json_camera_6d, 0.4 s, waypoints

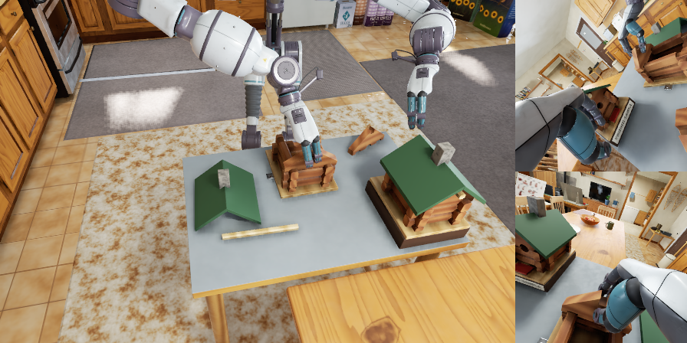R 160 -50 1030, 25 65 72, 13 71 -69, 18, tips 22 39 152, 31 77 154, 6 78 153. L 501 -163 1104, 14 89 43, 40 -44 80, 36, tips 22 -30 153, 30 -86 154, 5 -86 154. Base. Camera 823, 0 -72 -69
{"right": {"position": [0.160, -0.050, 1.030], "rotation": [0.959, -0.265, -0.096, 0.128, 0.713, -0.689], "gripper": 0.018, "thumb": [0.022, 0.039, 0.152], "index": [0.031, 0.077, 0.154], "middle": [0.006, 0.078, 0.153]}, "left": {"position": [0.501, -0.163, 1.104], "rotation": [-0.905, -0.063, 0.421, 0.403, -0.444, 0.800], "gripper": 0.036, "thumb": [0.022, -0.030, 0.153], "index": [0.030, -0.086, 0.154], "middle": [0.005, -0.086, 0.154]}, "base": [0.000, 0.000, 0.000]}

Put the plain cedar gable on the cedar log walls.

{"right": {"position": [0.157, -0.051, 1.041], "rotation": [0.952, -0.298, -0.074, 0.120, 0.581, -0.805], "gripper": 0.004, "thumb": [0.026, 0.073, 0.138], "index": [0.029, 0.055, 0.145], "middle": [0.006, 0.068, 0.149]}, "left": {"position": [0.501, -0.163, 1.104], "rotation": [-0.905, -0.062, 0.421, 0.403, -0.444, 0.800], "gripper": 0.036, "thumb": [0.022, -0.030, 0.153], "index": [0.030, -0.087, 0.154], "middle": [0.005, -0.086, 0.154]}, "base": [0.000, 0.000, 0.000]}
